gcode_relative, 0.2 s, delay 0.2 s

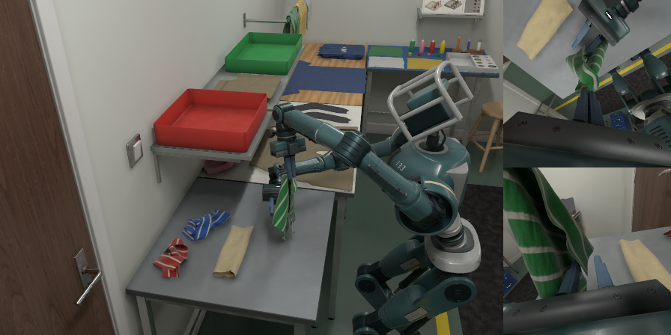R 519 121 118, -17 96 -20, 98 17 0, 26. L 471 120 283, -17 22 -96, -78 -62 0, 2. Base. Camera 267 1436 1095, 22 -83 -51, -97 -24 -3

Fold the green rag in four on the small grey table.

T1 G91 G1 X0.0 Y0.0 Z0.0 A0.0 B0.0 C0.0 S0.3
T2 G91 G1 X0.0 Y0.0 Z0.0 A0.0 B0.0 C0.0 S0.0
